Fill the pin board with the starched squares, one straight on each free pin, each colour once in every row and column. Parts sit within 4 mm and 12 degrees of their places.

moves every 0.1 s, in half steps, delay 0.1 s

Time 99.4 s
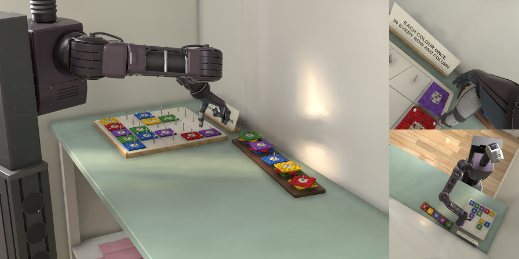C520 R513665719497600500591503541069t512498604i520580605m505580605r492533553l482534548e506598646

R550482453500504497500r500501502l500499502e520482452
R562484439500504497500e522482438
R572490429499506498500
R576494424500506500500
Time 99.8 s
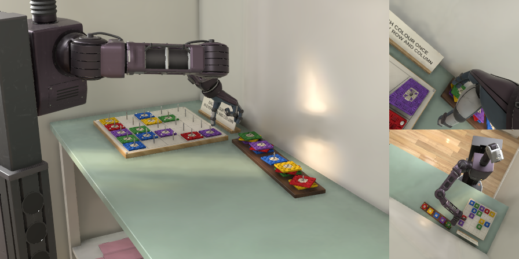C520 R526662707498600500593502538069t512498604i520580605m505580605r492534555l482533550e510595634

R580500422500506497500
R580504422500506497500
R572508429499506498500
R562510439499506498500
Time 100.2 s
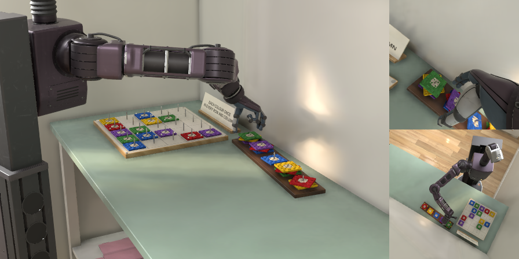C520 R542663691499600500594501534069t512498604i520580605m505580605r492534555l482533550e512595619

R548512454
R531512468
R516510481
R507508490499502498500
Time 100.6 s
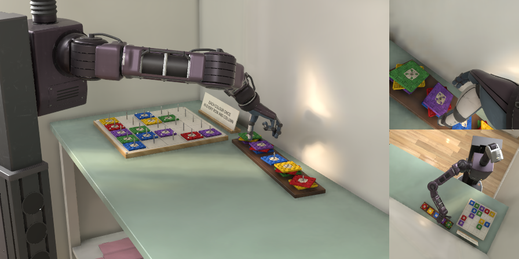C520 R550666683499600500595501532069t512498604i520580605m505580605r492534555l482533550e512596614

R500504497
R498502501
hold
hold
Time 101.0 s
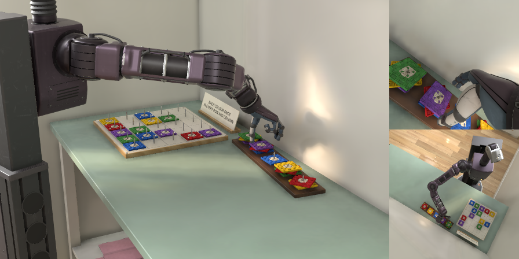C520 R551667683500600499595500531069t512498604i520580605m505580605r492534555l482533550e512597615

R497508500
R494518499502502499500
R494522499
R497522500
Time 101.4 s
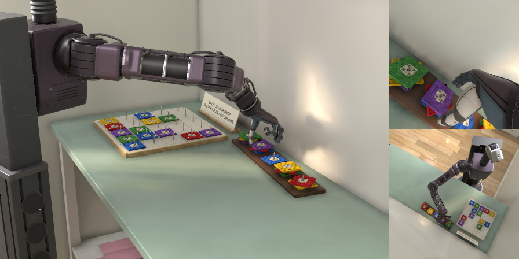C520 R550670683500600500595500531069t512498604i520580605m505580605r492534555l482533550e511598615

R499518498
R498510501
hold
R497500500
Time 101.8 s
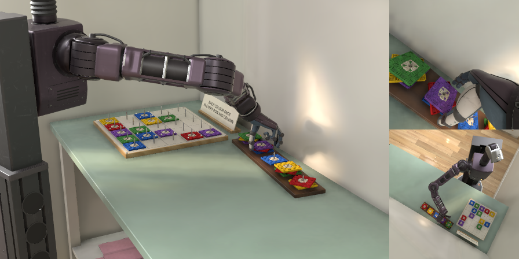C520 R550673683500600500595500531069t512498604i520580605m505580605r492534555l482533550e511600616

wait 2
Rt500506500i500495500m500495500
hold
Ri500495500
Rt500505500i500495500m500495500
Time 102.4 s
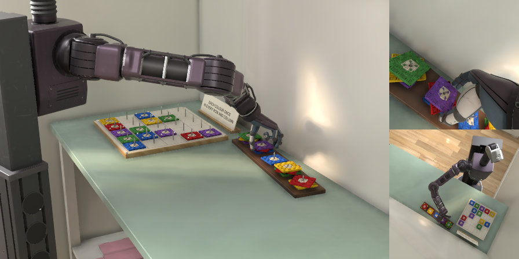C520 R550673683500600500595500531059t513504604i520575605m505576605r492534555l482533550e511600616

Rt500505500i500495500m500495500
Rt500505500i500495500m500495500
Rt500501500i500499500m500500499
Rt500506500i500498500m500498499r500500499
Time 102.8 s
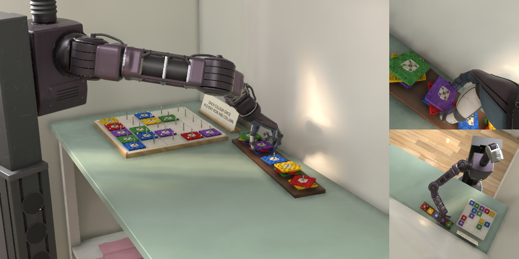C520 R550673683500600500595500531056t513505604i520573605m505573605r492534555l482533550e511600616

Rt500507500i500497500r500500498l501500498
Rt500508500m500496500r500500497
hold
Rr500500498l500500498
Ri500496500r499500498
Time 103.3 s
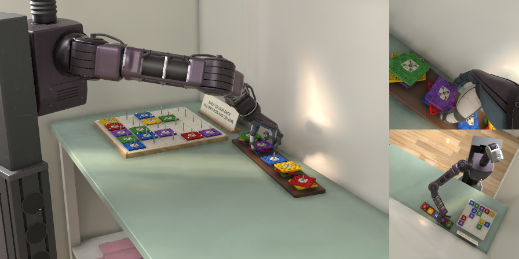C520 R550673683500600500595500531055t513506604i520573605m505574605r492534552l482533547e511600616

hold
R498492501
R498486501r500501499l500501499
R497478500e503484500
R496474501
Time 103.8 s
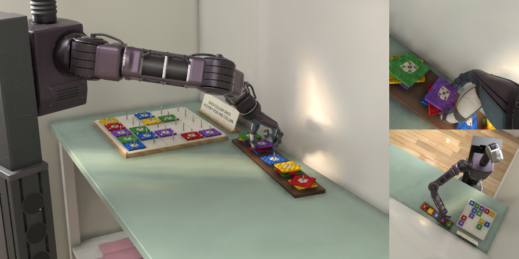C520 R550670683500600500595500531055t512506604i520572605m505574605r492534550l482534546e511598615

R497472500500500500500
R496476501
R483478510500494500500
R466478521500484500500
